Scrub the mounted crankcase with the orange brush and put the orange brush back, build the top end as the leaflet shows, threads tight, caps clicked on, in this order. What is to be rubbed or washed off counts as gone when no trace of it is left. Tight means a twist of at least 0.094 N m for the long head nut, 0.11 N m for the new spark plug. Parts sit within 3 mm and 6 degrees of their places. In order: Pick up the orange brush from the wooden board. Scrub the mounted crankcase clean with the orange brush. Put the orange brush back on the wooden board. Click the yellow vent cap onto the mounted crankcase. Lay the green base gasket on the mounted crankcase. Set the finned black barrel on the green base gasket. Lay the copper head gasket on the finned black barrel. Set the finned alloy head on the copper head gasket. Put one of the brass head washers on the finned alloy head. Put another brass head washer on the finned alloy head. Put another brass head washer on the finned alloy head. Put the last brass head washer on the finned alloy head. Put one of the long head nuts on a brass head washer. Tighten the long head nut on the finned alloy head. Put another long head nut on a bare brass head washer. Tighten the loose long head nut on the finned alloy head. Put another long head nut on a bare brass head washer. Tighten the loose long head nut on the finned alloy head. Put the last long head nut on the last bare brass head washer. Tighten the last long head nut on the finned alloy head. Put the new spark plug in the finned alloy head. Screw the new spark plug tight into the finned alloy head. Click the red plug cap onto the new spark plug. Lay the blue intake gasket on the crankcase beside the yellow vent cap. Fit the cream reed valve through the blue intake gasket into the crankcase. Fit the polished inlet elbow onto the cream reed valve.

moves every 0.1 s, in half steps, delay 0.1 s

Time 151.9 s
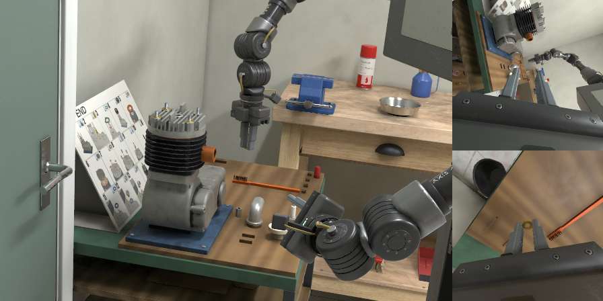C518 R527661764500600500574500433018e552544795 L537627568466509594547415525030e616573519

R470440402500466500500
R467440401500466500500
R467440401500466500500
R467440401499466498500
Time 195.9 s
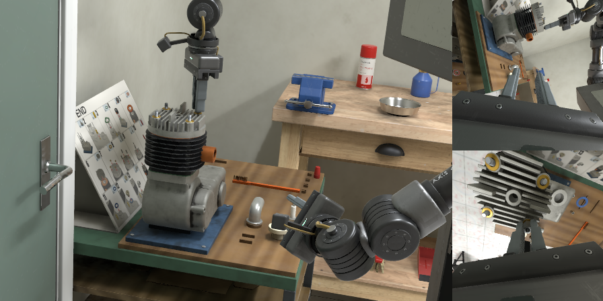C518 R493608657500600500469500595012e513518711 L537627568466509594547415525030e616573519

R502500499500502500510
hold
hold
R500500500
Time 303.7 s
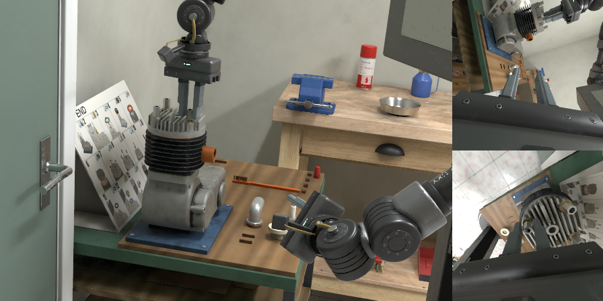C518 R489607639500600500404500527022e518514689 L537627568466509594547415525030e616573519

R501498502500380500500e504486494
R501500502500380500500e499502503
R500500500500380500500e499504503
R498500501500380500500e499504503
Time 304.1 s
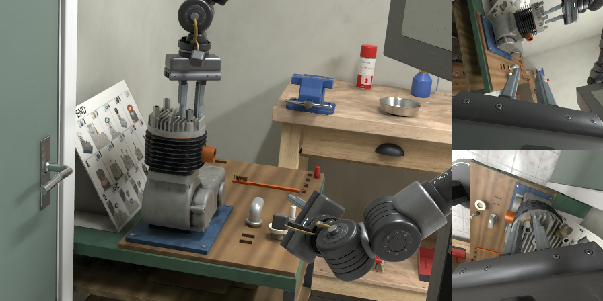C518 R489607639500600500414500450022e519512688 L537627568466509594547415525030e616573519

R500500500500378500500
R500500500500380500500e501498497
R502498499500380500500e500500500
R500500500500380500500e498506505
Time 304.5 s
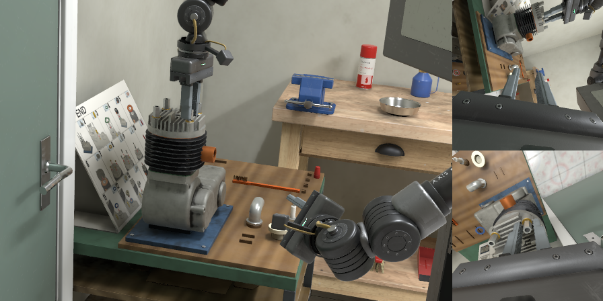C518 R489607639500600500477500403022e519512688 L537627568466509594547415525030e616573519

R501500502500380500500
R499500503500380500500e500500500
R500498500500378500500
R500500500500378500500e499502503
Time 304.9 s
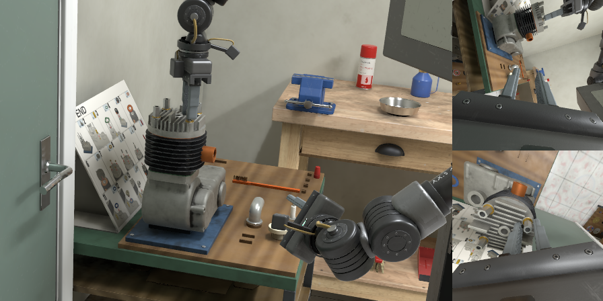C518 R489607639500600500555500416022e519512688 L537627568466509594547415525030e616573519

R500500500500380500500e500500500
R502500499499380498500e498506505
R500500500499380498500e500502504
R500500500500380500500e501498502
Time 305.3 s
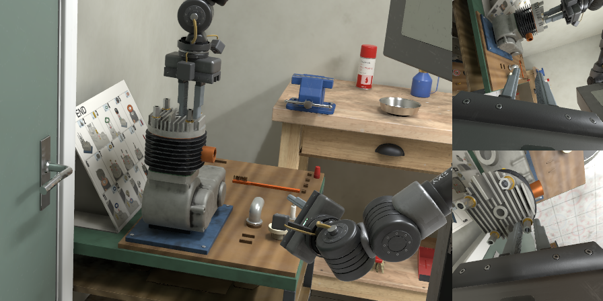C518 R489607639501600500598499480022e519512688 L537627568466509594547415525030e616573519

R501500502500378500500e500500500
R500498500500386500500e500500500
R500500500500424500500
hold
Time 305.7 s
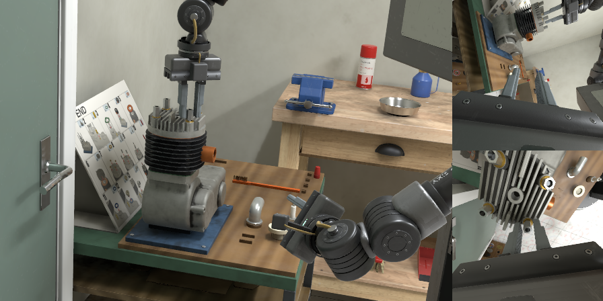C518 R489607639500600500587500549022e519512688 L537627568466509594547415525030e616573519

hold
R500500500500500500478
hold
hold
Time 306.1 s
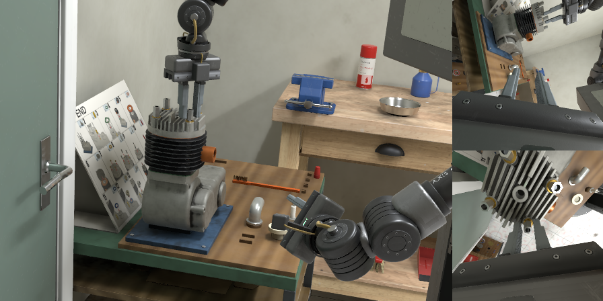C518 R489607639500600500585500552018e519512688 L537627568466509594547415525030e616573519

hold
hold
hold
R500498500500508500500
R500498500500544500500
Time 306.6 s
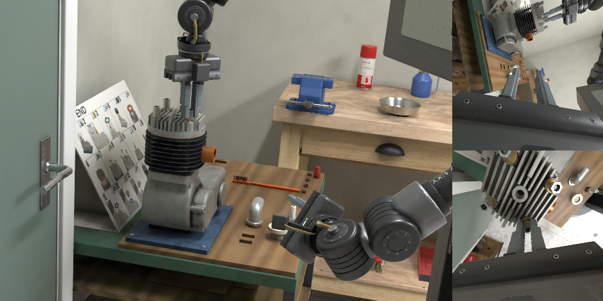C518 R489607639500600501586500551012e519512688 L537627568466509594547415525030e616573519

R500498500500586500500
R500500500500614500500
R500500500500620500500
R500500500500620500500
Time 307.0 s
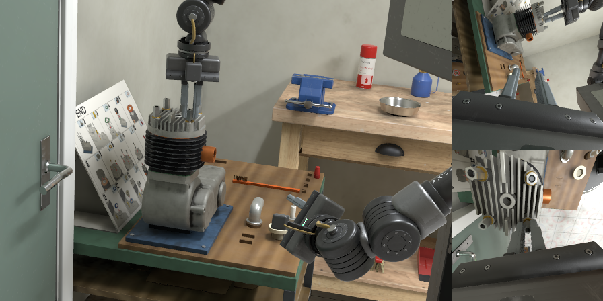C518 R489607639500600500599500488012e518516689 L537627568466509594547415525030e616573519

R500500500500620500500e495520508
R500500500500620500500e496510508
R500500500500622500500e499504503
R500500500500622500500e500496504
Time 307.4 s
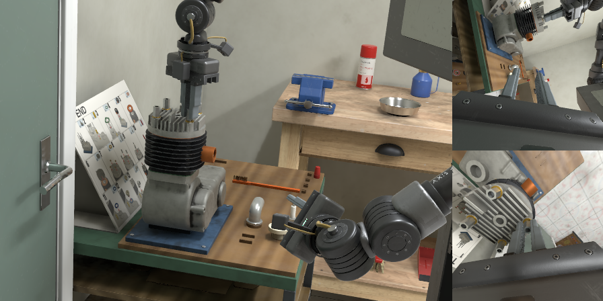C518 R489607639501600500560500420012e517519690 L537627568466509594547415525030e616573519

R500500500500620500500
R500500500500618500500e499502503
R500500500500620500500e500496504
R500500500500620500500e501492502
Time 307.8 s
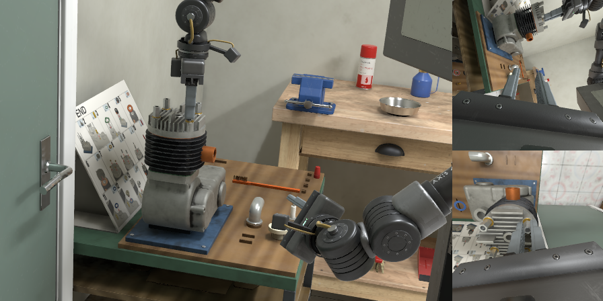C518 R489607639500600500484500401012e517519690 L537627568466509594547415525030e616573519

R500500500500620500500e500500500
R500500500500622500500e500500500
R500500500500622500500
R500500500500620500500e500500500
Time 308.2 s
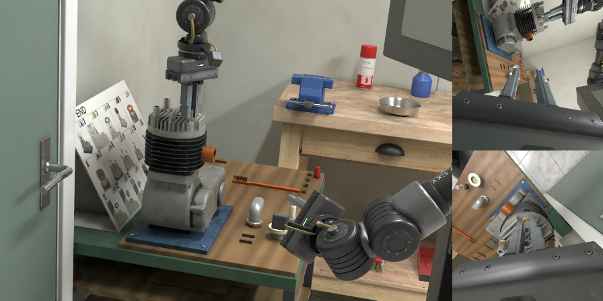C518 R489608639500600500418500443012e517519691 L537627568466509594547415525030e616573519

R500500500500622500500e501496497
R500500500500620500500e501496497
R500500500500620500500e500500500
R500500500500622500500e500500500
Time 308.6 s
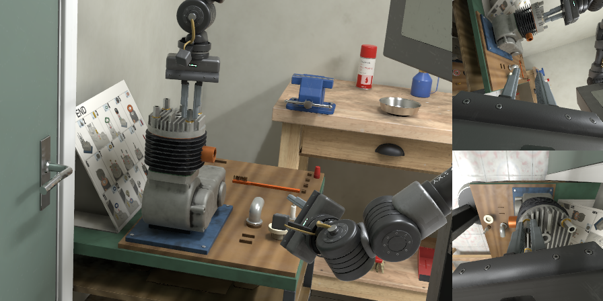C518 R489608639500600500402500520012e517519691 L537627568466509594547415525030e616573519

R500500500500620500500e500500500
R500500500500620500500e501498497
R500500500500620500500
R499500498500622500500
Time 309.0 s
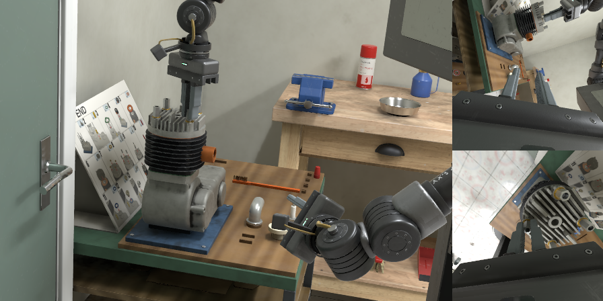C518 R489608639499600500446500584012e517519690 L537627568466509594547415525030e616573519

R499500498500614500500e497520503
R500500500500574500500
R500500500500532500500
hold
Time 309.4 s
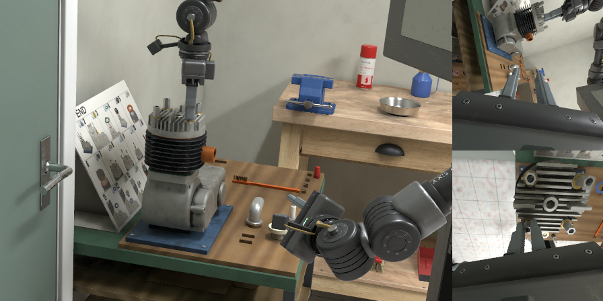C518 R489608639500600500497500600012e517522691 L537627568466509594547415525030e616573519

hold
R500500500500500500510
hold
hold
hold
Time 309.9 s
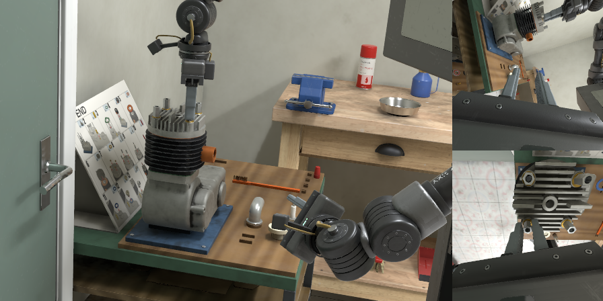C518 R489608639500600500498500600022e517522691 L537627568466509594547415525030e616573519

R500498500500492500500
R500498500500456500500
R500498500500414500500
R500500500500388500500
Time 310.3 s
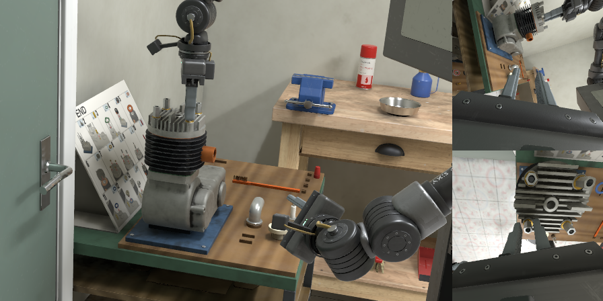C518 R489607639500600500480500598022e517521690 L537627568466509594547415525030e616573519

R500500500500380500500e505472496
R500500500500378500500
R501500502500380500500
R503500501500380500500e508468493
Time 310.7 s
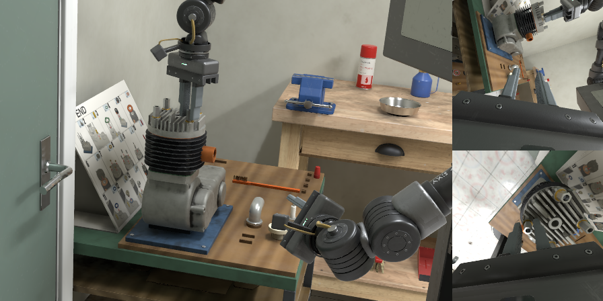C518 R489608639500600500416500554022e518516689 L537627568466509594547415525030e616573519

R501500502500378500500
R500498500500380500500e505484492
R500498500500380500500e500500500
R500500500500380500500
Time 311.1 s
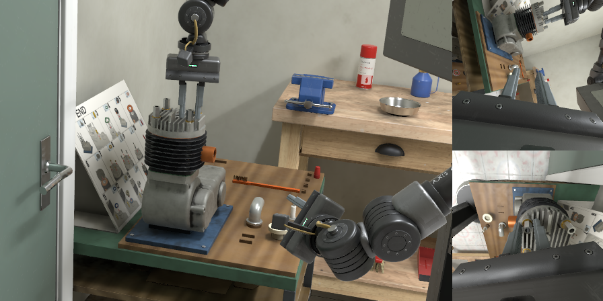C518 R489608639500600500403500477022e519512688 L537627568466509594547415525030e616573519

R499500503500378500500e501496497
R500500500500380500500e500500500
R502500499500380500500e498506501
R500500500500380500500e500502500
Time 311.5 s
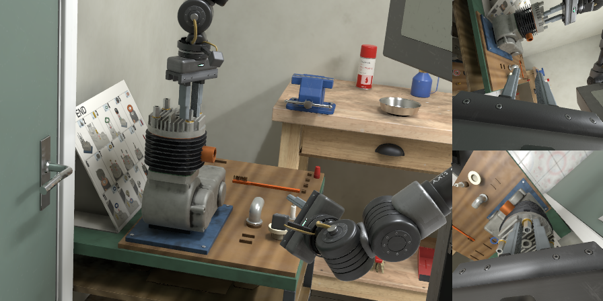C518 R489608639500600500449500414022e519512688 L537627568466509594547415525030e616573519

R500498500500380500500e500500500
R500498500500378500500e500500500
R500500500500380500500e499504503
R501500502500378500500
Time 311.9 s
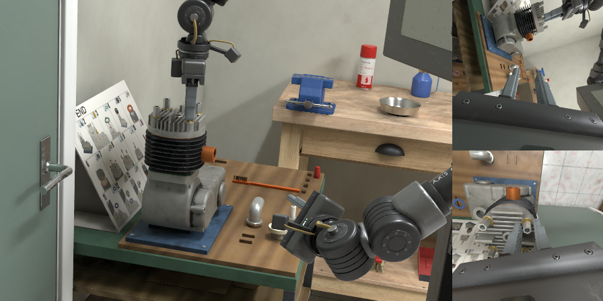C518 R489607639500600500527500404022e519512688 L537627568466509594547415525030e616573519

R501500502500380500500e500500500
R500498500500380500500e499502503
R500502500500382500500
R500500500500380500500e502496499
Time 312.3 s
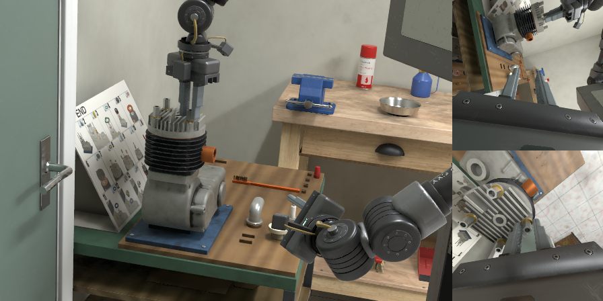C518 R489608639500600500583500444022e519512688 L537627568466509594547415525030e616573519

R500500500500380500500e501498502
R500500500499378498500e499504503
R500500500500386500500
R501500502500424500500e501496497
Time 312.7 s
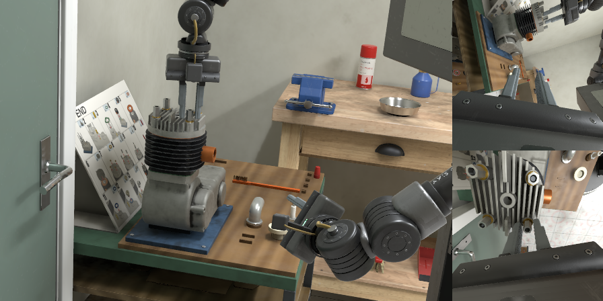C518 R489608639500600500598500521022e519512688 L537627568466509594547415525030e616573519

R501498502500466500500
hold
R500500500500500500478
hold
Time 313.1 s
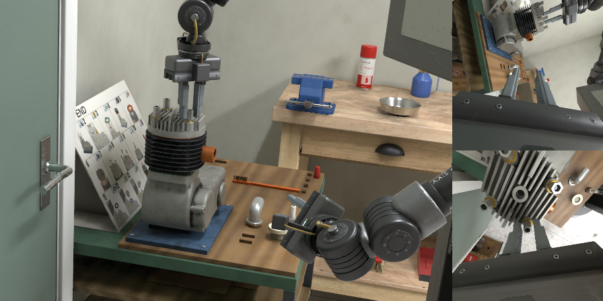C518 R489608639500600500585500553022e519511688 L537627568466509594547415525030e616573519

hold
hold
R500500500500508500500
R500500500500546500500
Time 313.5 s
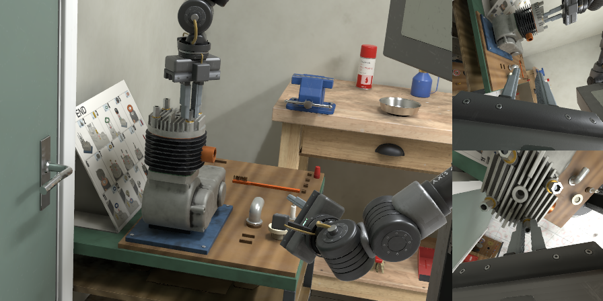C518 R489608639500600500585500552012e519511688 L537627568466509594547415525030e616573519

R500500500500586500500
R500500500500614500500
R500500500500620500500
R500500500500622500500
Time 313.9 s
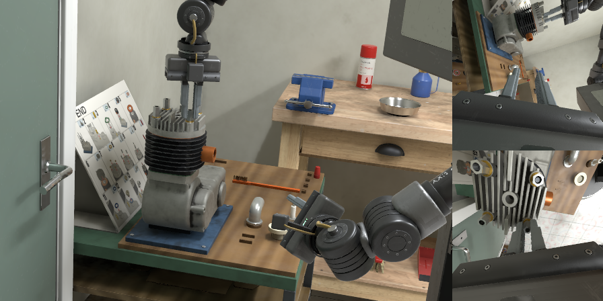C518 R489608639500600500600500509012e518514689 L537627568466509594547415525030e616573519

R500500500500620500500
R500500500500618500500e498512501
R500500500500620500500e499504503
R500500500500620500500e500500500
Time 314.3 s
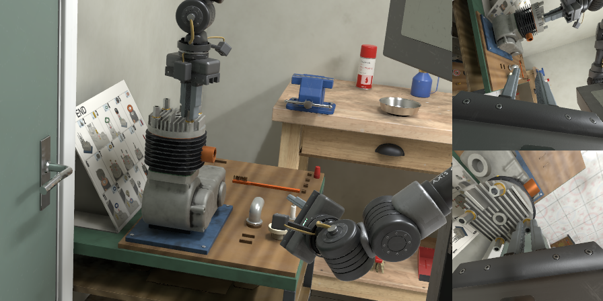C518 R489608639500600500568500427012e517519690 L537627568466509594547415525030e616573519

R500500500500622500500e499502503
R500500500500620500500e500498500
R500500500500620500500e500500500
R500500500500620500500e500500500
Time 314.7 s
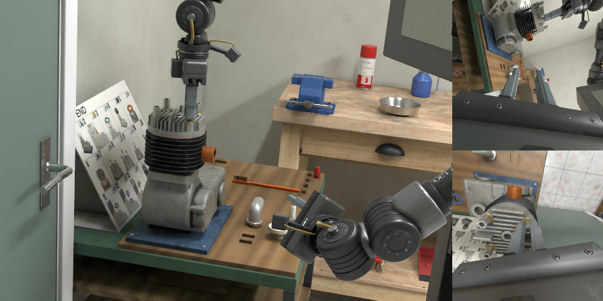C518 R489608639500600500494500400012e517519690 L537627568466509594547415525030e616573519

R500500500500620500500e500502500
R500500500500622500500e500500500
R500500500500620500500e500498500
R500500500500620500500e500500500
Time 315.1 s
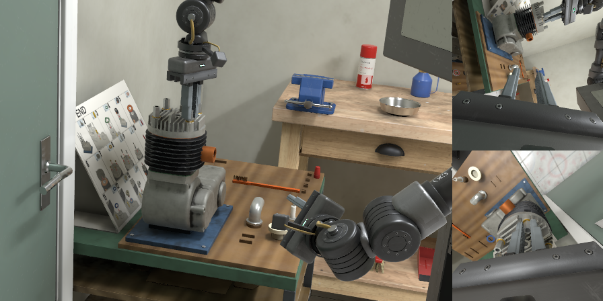C518 R489608639500600500431500428012e517519691 L537627568466509594547415525030e616573519

R500500500500622500500e500500500
R500500500500622500500e500500500
R500500500500620500500e500500500
R500500500500620500500e501498497
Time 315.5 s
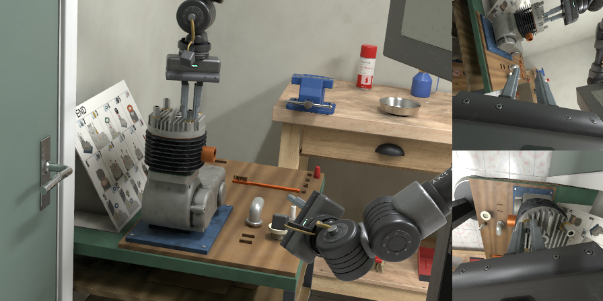C518 R489608639500600500400500510012e517519691 L537627568466509594547415525030e616573519

R500500500500622500500e501498497
R500500500500622500500
R500500500500622500500e499510498
R500500500500622500500e499506503
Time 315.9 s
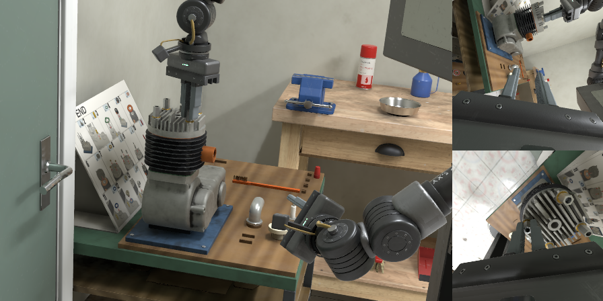C518 R489608639500600500438500579012e517520690 L537627568466509594547415525030e616573519

R500500500500614500500
R500500500500574500500
R500500500500534500500
hold
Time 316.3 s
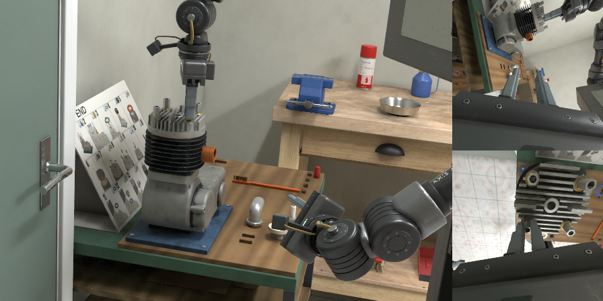C518 R489608639500600500496500600012e517522691 L537627568466509594547415525030e616573519

hold
R500500500500500500510
hold
hold
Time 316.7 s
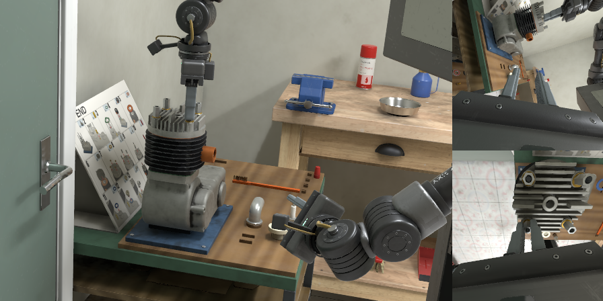C518 R489608639500600500498500600017e517522691 L537627568466509594547415525030e616573519

hold
R502500499500492500500
R502500499500458500500
R500500500500418500500e503480497
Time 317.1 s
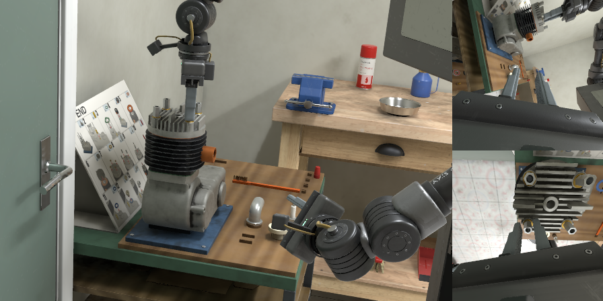C518 R489608639500600500488500599022e517522690 L537627568466509594547415525030e616573519

R501500502500392500500
R501500502500386500500
R500498500500386500500e507468495
R500498500500386500500
